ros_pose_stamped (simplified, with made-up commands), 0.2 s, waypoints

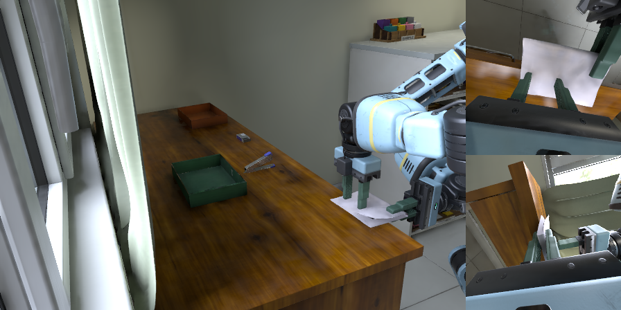R 429 88 4, 89 45 0, 0 0 100, 11. L 503 31 13, -1 0 -100, -42 91 0, 45. Base. Camera 724 878 492, 7 -92 -38, -100 -5 -6
right_pose: {position: {x: 0.4292, y: 0.0877, z: 0.0035}, orientation: {x: 0.369, y: 0.603, z: 0.602, w: 0.371}}
right_gripper: {position: 0.0110}
left_pose: {position: {x: 0.5030, y: 0.0314, z: 0.0134}, orientation: {x: 0.217, y: -0.976, z: 0.000, w: 0.004}}
left_gripper: {position: 0.0448}
base: {forward: 0.0000, left: 0.0000, turn_left: 0.000}

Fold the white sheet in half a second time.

right_pose: {position: {x: 0.4294, y: 0.0875, z: 0.0035}, orientation: {x: 0.370, y: 0.602, z: 0.602, w: 0.371}}
right_gripper: {position: 0.0004}
left_pose: {position: {x: 0.5023, y: 0.0306, z: 0.0094}, orientation: {x: 0.217, y: -0.976, z: 0.000, w: 0.007}}
left_gripper: {position: 0.0447}
base: {forward: 0.0001, left: -0.0001, turn_left: 0.000}
